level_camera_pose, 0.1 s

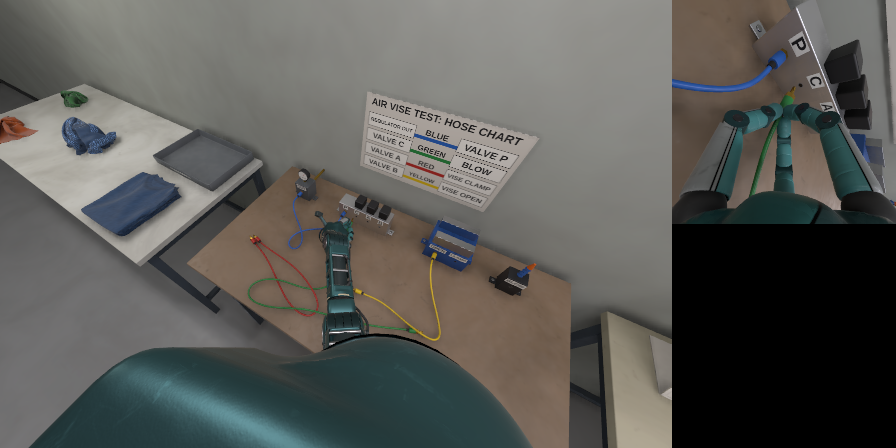R 46 763 561, 46 55 70, 87 -42 -25, 5, tips 0 -11 153, 7 4 152, -11 6 153. Base. Camera 817, 0 80 60, 100 0 0
R511691390546555570587458475005t500500500i500500500m500500500 B500500500

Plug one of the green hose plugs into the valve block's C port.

R513691392552559561585460466000t500503499m504499498
